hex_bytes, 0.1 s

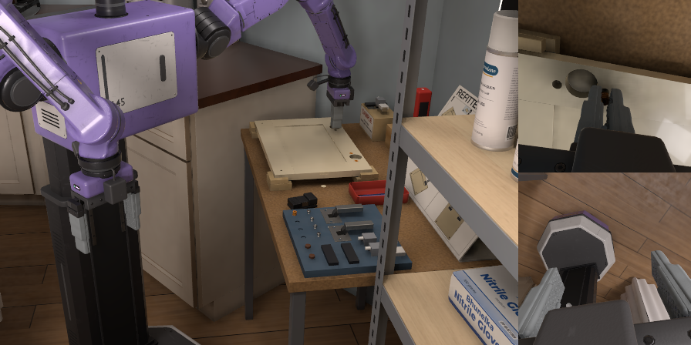R -258 568 916, 0 100 0, -67 0 -74, 94. L 245 704 1789, 0 100 0, 14 0 -99, 9. Base. Camera 1548, 0 44 90, 100 -1 0

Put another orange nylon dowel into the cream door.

800800800800800800000803800813800800800EF7800800800
